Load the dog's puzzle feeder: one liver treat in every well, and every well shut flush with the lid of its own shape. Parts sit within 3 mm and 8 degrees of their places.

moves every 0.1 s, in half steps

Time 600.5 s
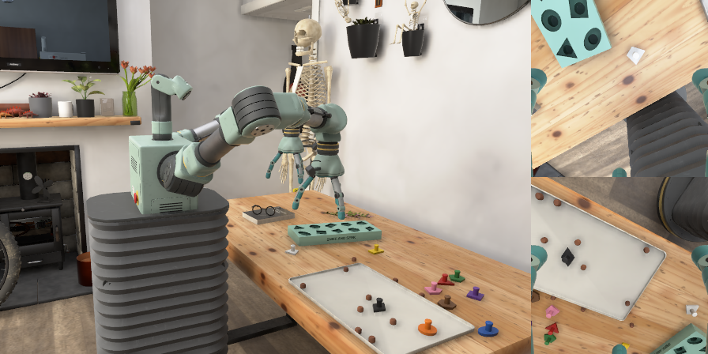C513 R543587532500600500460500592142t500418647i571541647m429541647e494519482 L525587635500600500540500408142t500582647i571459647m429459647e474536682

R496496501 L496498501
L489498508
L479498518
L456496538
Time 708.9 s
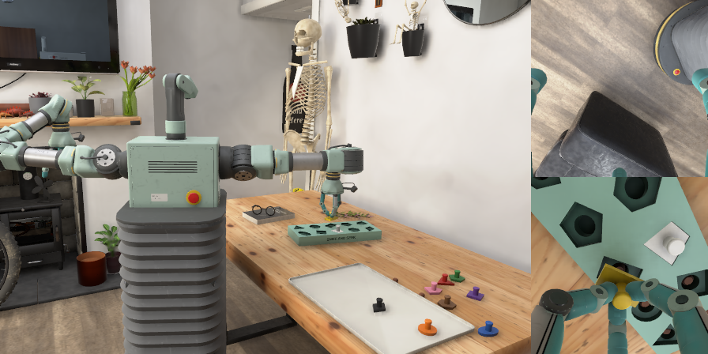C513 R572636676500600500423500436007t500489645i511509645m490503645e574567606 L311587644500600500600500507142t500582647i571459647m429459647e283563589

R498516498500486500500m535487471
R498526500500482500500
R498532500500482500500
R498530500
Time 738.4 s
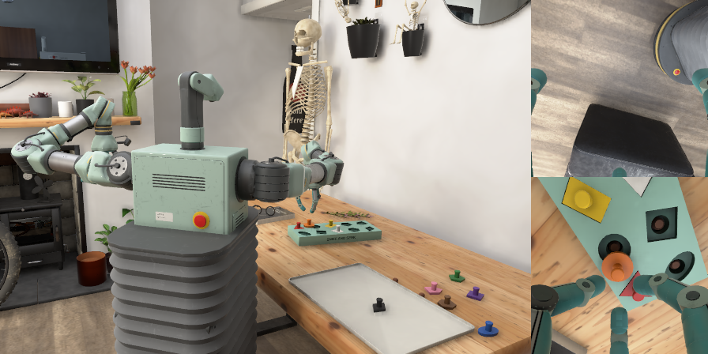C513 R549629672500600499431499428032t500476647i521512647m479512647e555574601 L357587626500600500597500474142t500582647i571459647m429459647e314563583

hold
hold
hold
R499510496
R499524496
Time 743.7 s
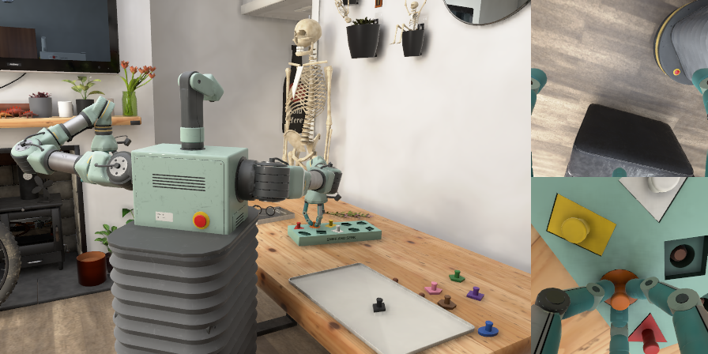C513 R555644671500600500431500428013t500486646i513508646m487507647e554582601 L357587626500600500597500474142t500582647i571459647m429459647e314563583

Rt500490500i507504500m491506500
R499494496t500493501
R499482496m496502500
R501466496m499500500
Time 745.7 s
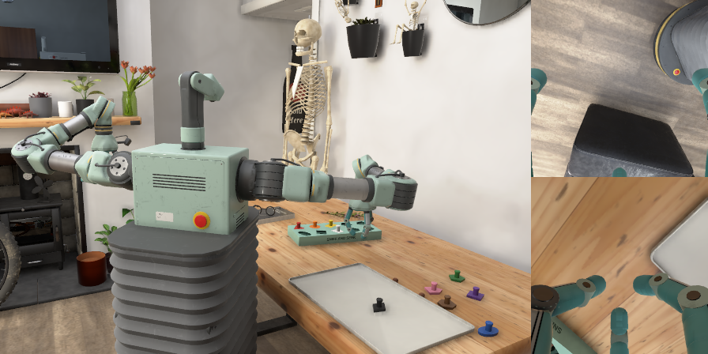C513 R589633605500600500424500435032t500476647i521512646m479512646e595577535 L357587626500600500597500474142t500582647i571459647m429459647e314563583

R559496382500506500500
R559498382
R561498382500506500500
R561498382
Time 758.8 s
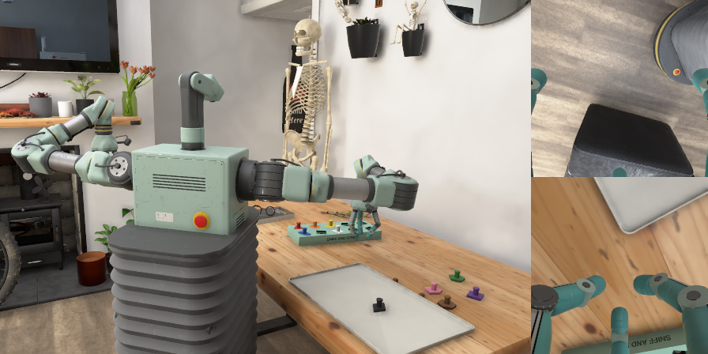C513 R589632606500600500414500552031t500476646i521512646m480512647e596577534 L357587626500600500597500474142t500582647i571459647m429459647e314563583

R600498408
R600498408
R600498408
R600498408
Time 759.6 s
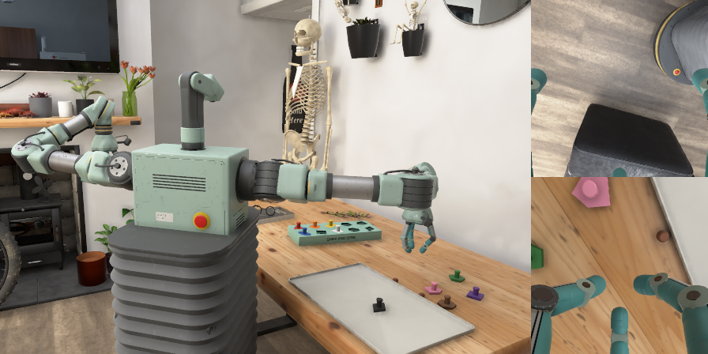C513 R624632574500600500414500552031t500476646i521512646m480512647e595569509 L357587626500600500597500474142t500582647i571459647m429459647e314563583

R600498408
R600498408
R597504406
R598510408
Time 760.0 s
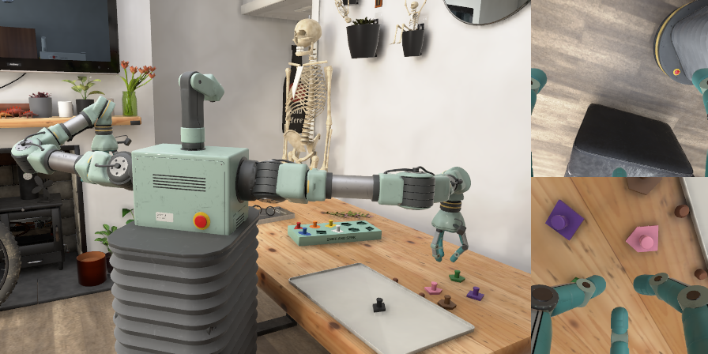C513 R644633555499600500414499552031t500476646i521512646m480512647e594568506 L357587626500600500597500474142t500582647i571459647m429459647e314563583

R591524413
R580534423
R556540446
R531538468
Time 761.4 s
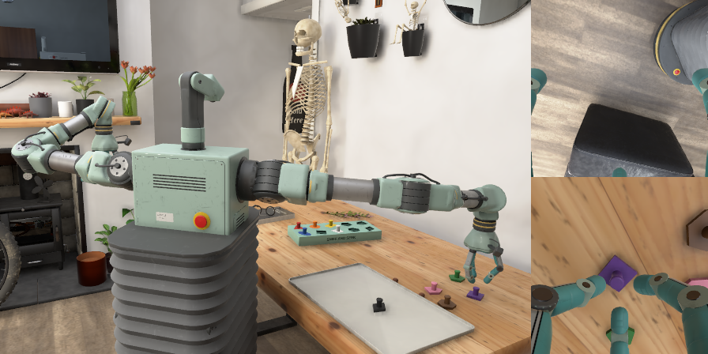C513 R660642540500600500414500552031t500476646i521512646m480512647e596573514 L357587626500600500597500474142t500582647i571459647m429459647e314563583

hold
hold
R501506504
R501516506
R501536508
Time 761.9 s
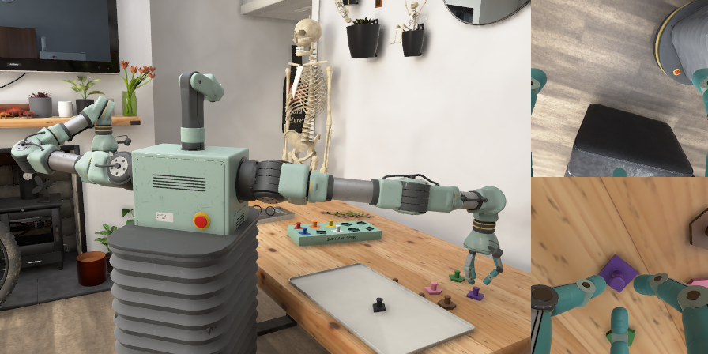C513 R661644541500600500414500552031t500476646i521512646m480512647e596574515 L357587626500600500597500474142t500582647i571459647m429459647e314563583

R501548504
R500548502
R500534498
R498516498
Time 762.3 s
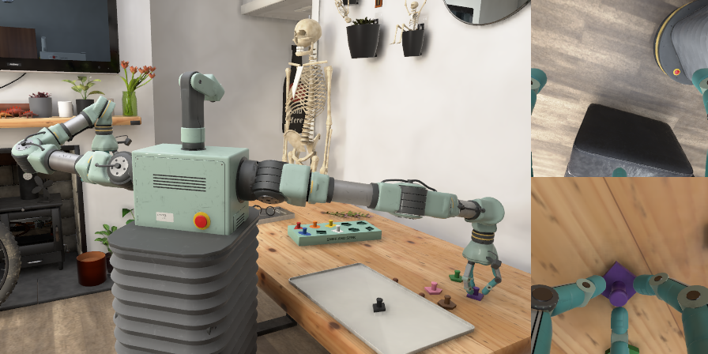C513 R661652541500600500414500552031t500476646i521512646m480512647e596578519 L358587626500600500597500474142t500582647i571459647m429459647e314563583

hold
hold
hold
R498496498500498500500t500505500i496498500m504498500
R498496498500496500500
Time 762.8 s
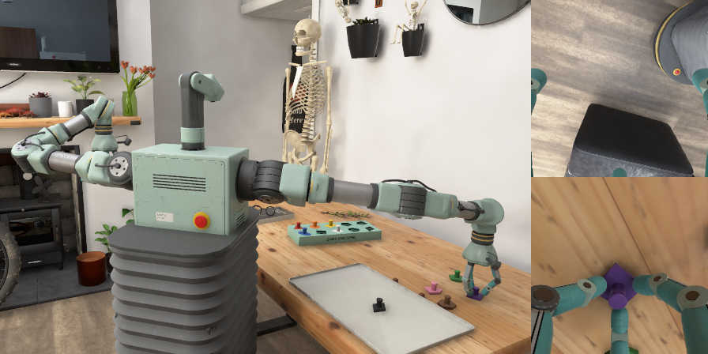C513 R661652541500600500414500551030t500477646i520512647m480512647e596579519 L357587626500600500597500474142t500582647i571459647m429459647e314563583

Ri496498500m504497500
Rt500505500i496498500m504497500
Ri496498500m504497500
R500494498t500504500i496497500m504498500
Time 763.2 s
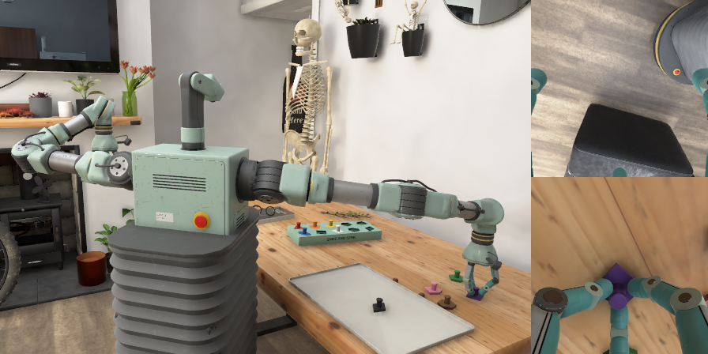C513 R661652541500600500414500550018t500484646i516509647m485508647e596579519 L357587626500600500597500474142t500582647i571459647m429459647e314563583

R500482498500502500500t500505500i496497500m505498500
R496464503i496497500m505498500
R482438515t500501500i499500500m501499500
R467416532500496500500t500510494i485492491m514491491
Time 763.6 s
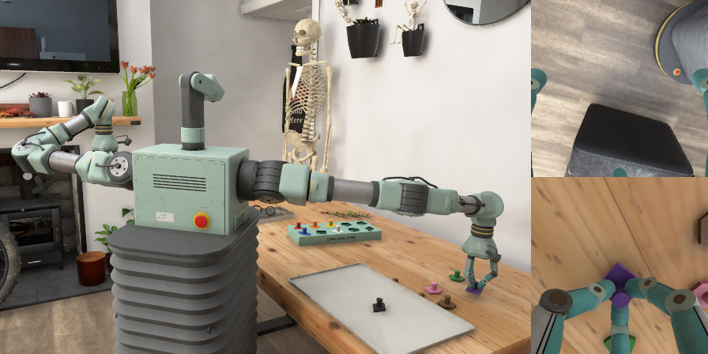C513 R660647542500600500414500551013t500486647i513507648m488507648e596576517 L358587626500600500597500474142t500582647i571459647m429459647e314563583

R444418554500492500500t500521487i472484479m527484479
R426432576500486500500t500528480i465480468m535480468
R412456590500484500500t500527482i467481470m533481470
R409472597500484500500t500526482
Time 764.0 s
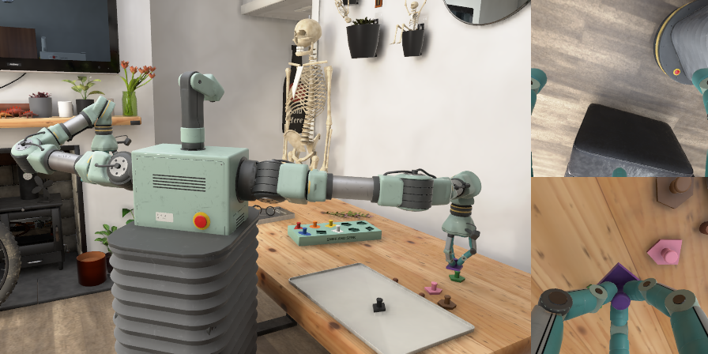C513 R647635556500600499410501544008t500489645i511507646m490506646e595570510 L357587625500600500597500474142t500582647i571459647m429459647e314563583

R407484597500484500500
R408492599500484502500
R406496600502484502500
R406498600502482502500
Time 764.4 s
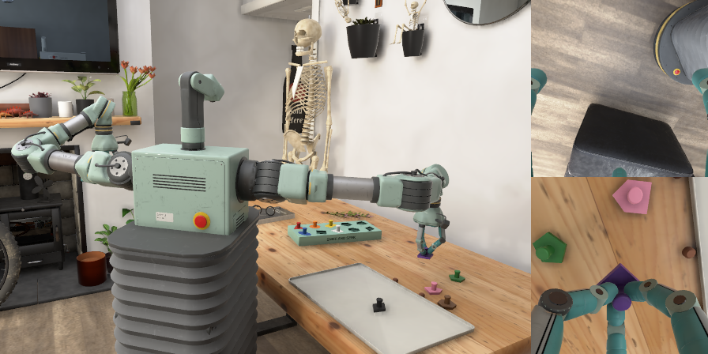C513 R631634574500600500406500535007t500490644i510508646m488502645e596571513 L357587626500600500597500474142t500582647i571459647m429459647e314563583

R407496597500482500500t500524484i468479470m535487471e505514552
R408496599500484500500e503514564
R408496599500484500500
R406498600500484502500i469477470m536488471
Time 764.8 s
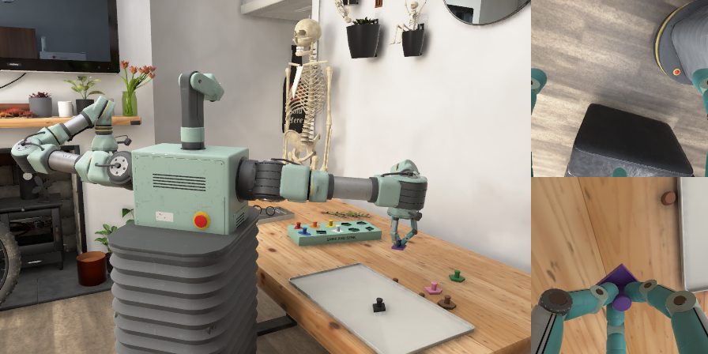C513 R615634592501600499403501525007t500490644i510508646m488502645e596574523 L357587626500600500597500474142t500582647i571459647m429459647e314563583

R405498598500484502500
R407498597502484502500m537489471
R407498597502484500500
R407498597500484500500
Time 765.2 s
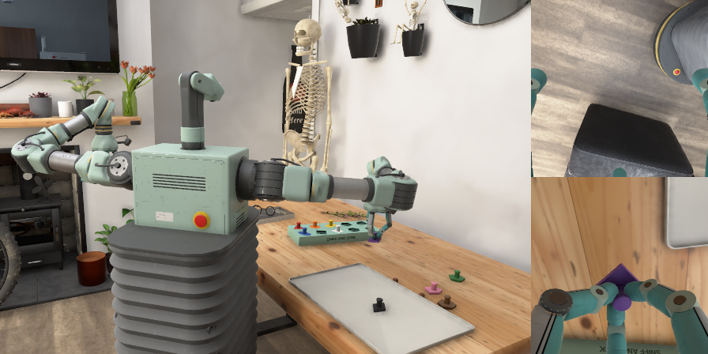C513 R601634608500600500401500517007t500490644i511508646m489502645e595577538 L357587626500600500597500474142t500582647i571459647m429459647e314563583

R408496599500482500500i469476471m537490471
R408496599500482500500
R408496599502484500500
R407498597500484500500
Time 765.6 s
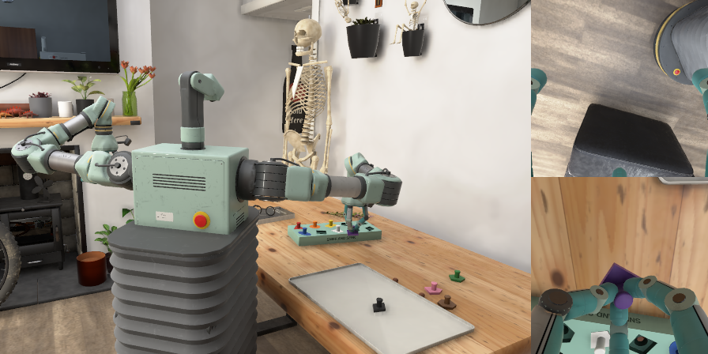C513 R583634628500600500400500505007t500490644i514505647m492506645e590579556 L357587626500600500597500474142t500582647i571459647m429459647e314563583

R407498597502484500500i466479469m535488472
R409500597500484500500t500523485i462483468m531485473
R411500595502486500500t500511493i471504484m517479482
R418502587502488500500t500500501i484510497m506479490
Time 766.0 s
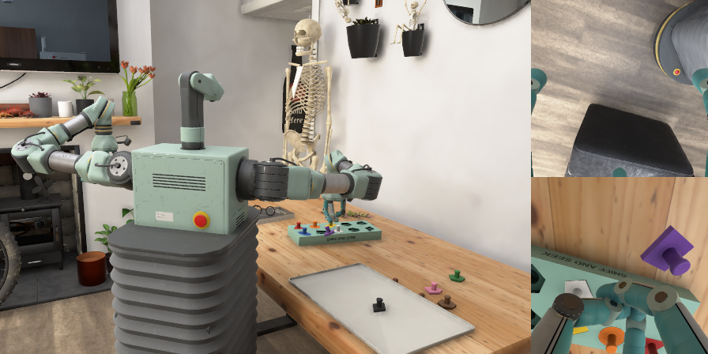C513 R569634644500600499400500496011t500508634i501485634m514510634e581580575 L357587626500600500597500474142t500582647i571459647m429459647e314563583

R437506568500492500500t500500502i485507495m501481495
R457508544500496500500t500505499i478504488m503480494
R479506522t500510496i469499479m509476489
Rt500500504i481506494m496484502
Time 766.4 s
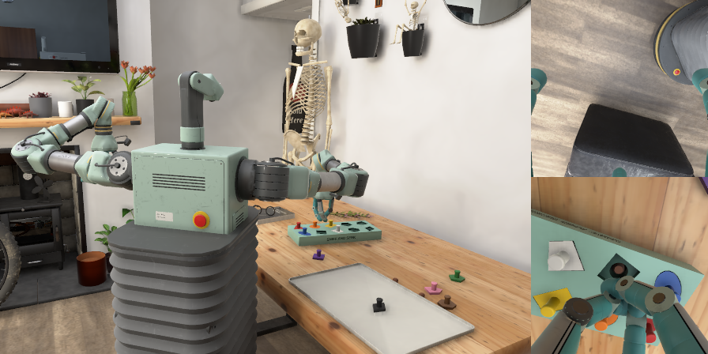C513 R559635654500600499400500493013t500509637i505486641m518509634e573580585 L357587626500600500597500474142t500582647i571459647m429459647e314563583

Rt500487509i498515505m480493512
Rt500487508i499516505m478494511
Rt500488507m480494510
Ri495514502
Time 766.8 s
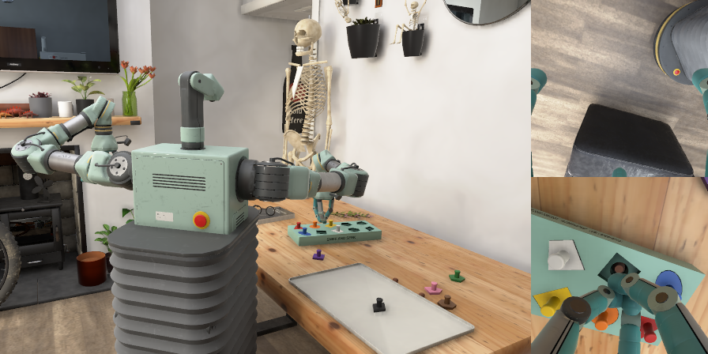C513 R559635654500600500400500493003t500501644i511490646m512506640e573581585 L357587626500600500597500474142t500582647i571459647m429459647e314563583

hold
R501498496
R503500495
hold
hold
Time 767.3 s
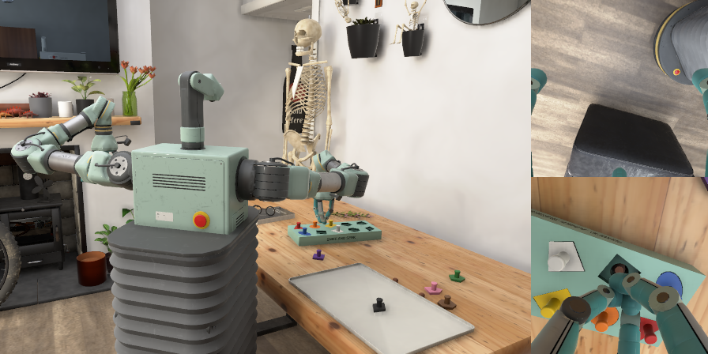C513 R560636654500600500400500493002t500500645i511491646m511506640e573581585 L357587626500600500597500474142t500582647i571459647m429459647e314563583

hold
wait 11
Rt500499500i488508498m490493503
Rt500502498i485506495m493492501
Rt500505497i481504493m497490499
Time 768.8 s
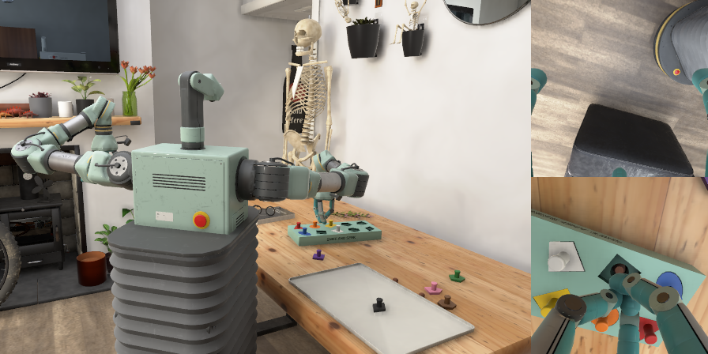C513 R560636654500600500400500493001t500500644i511491646m510506640e573581585 L357587626500600500597500474142t500582647i571459647m429459647e314563583

Rt500513492i471498484m506484491
Rt500517488i467496478m510482486
Rt500512492i473499485m505485492
Rt500505497i481504492m497488498
Rt500503498i483505494m496488500
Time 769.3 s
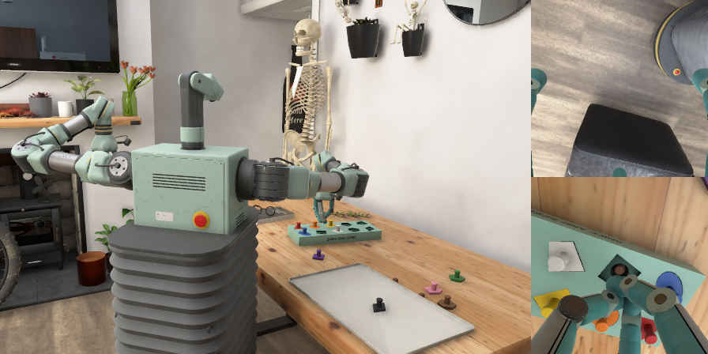C513 R560636654500600500400500493004t500502643i508490645m513507639e573581585 L357587626500600500597500474142t500582647i571459647m429459647e314563583

R500494498t500499500i489503496m494495502
R499486496t500493501i494506497m489498504
R501474492t500483503i505512500m478505506
R500466476t500478504i512516500m471509507
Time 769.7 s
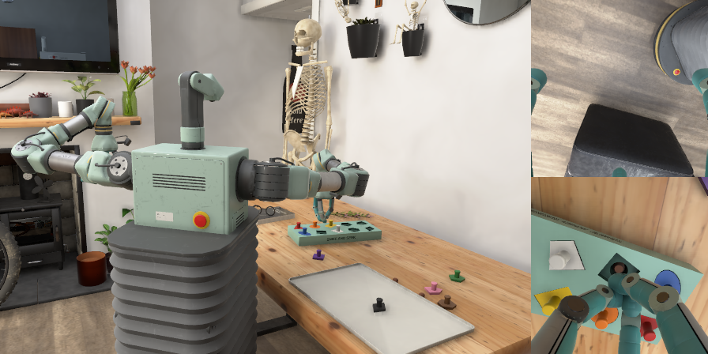C513 R559635654500600500400500493003t500501643i511490646m511507639e573580585 L357587626500600500597500474142t500582647i571459647m429459647e314563583

R499466462t500479503i511516501m473510507
R499484460t500487501i507513501m482502503
R501500469
R501508484
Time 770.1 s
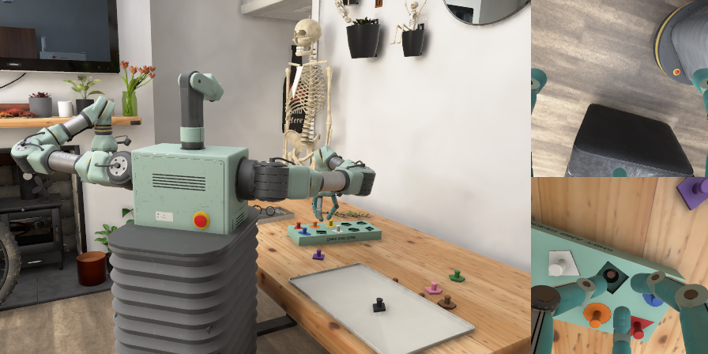C513 R559631648500600500400500493030t500477647i521510647m481513646e577578580 L357587626500600500597500474142t500582647i571459647m429459647e314563583

Ri500502500
hold
hold
hold
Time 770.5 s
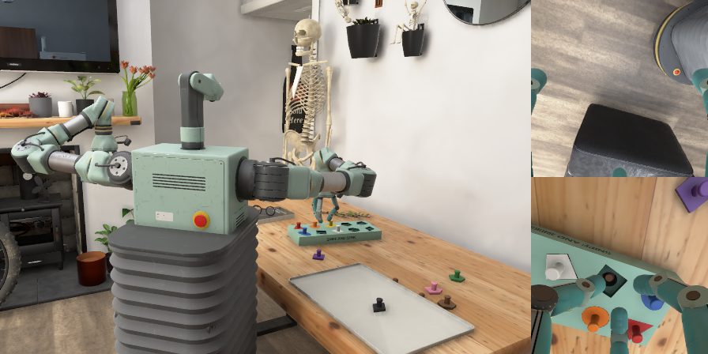C513 R559631647500600500400500493032t500476647i521512647m479512647e577579580 L357587626500600500597500474142t500582647i571459647m429459647e314563583

R499498482
R494500465
R488500433
R482500406
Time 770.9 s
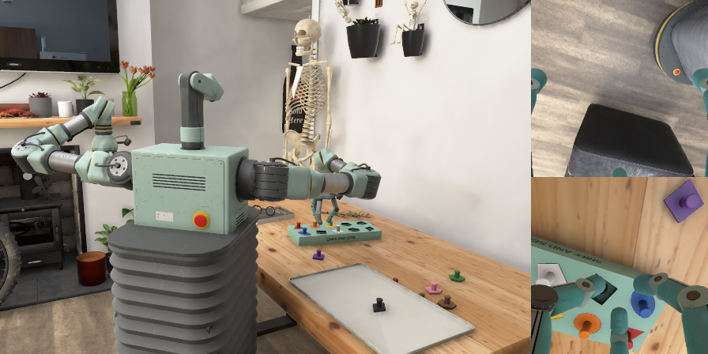C513 R558632640500600500400500493032t500476647i521512647m479512647e580580576 L357587626500600500597500474142t500582647i571459647m429459647e314563583

R480500382
R478504372
R478514374500500502500
R479528388
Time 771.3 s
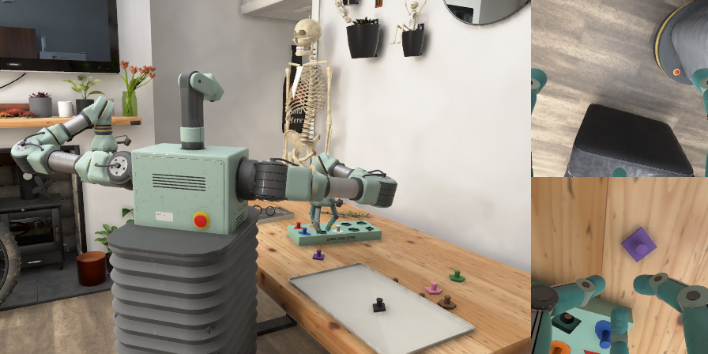C513 R554633621501600501400501493032t500476647i521512647m479512647e588582560 L357587626500600500597500474142t500582647i571459647m429459647e314563583

R484536422
R490536455
R497524482
hold
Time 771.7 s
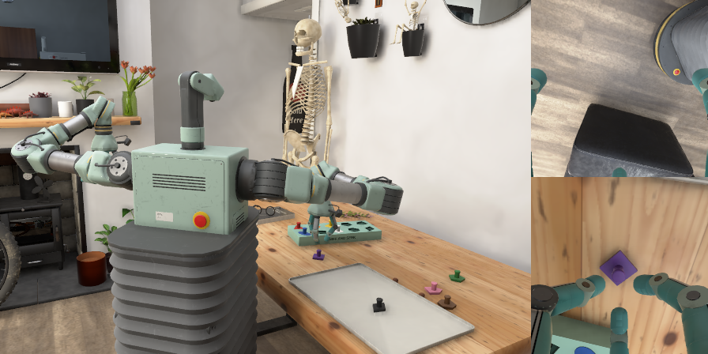C513 R552639611500600500400500493032t500476647i521512647m479512647e590585552 L357587626500600500597500474142t500582647i571459647m429459647e314563583

hold
hold
R500510500
R498524502
R498548502
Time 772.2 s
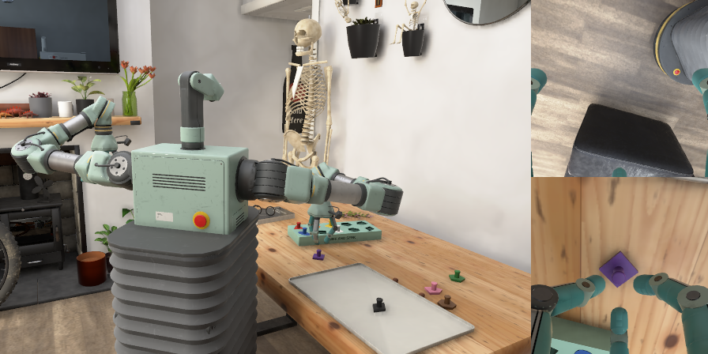C513 R552641611500600500400500493032t500476647i521512647m479512647e590586552 L357587626500600500597500474142t500582647i571459647m429459647e314563583

R498562500
R500558500
R500542498
R500522498
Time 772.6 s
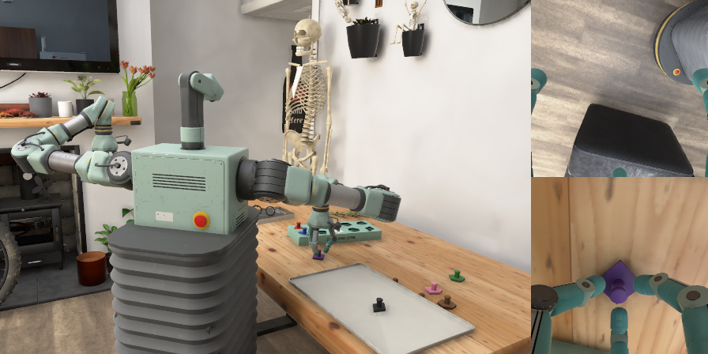C513 R552651612500600500400500493032t500476647i521512647m479512647e589591552 L357587626500600500597500474142t500582647i571459647m429459647e314563583

hold
hold
hold
R502498498500498500500t500504500i496498500m504498500
R502498498500496500500t500505500
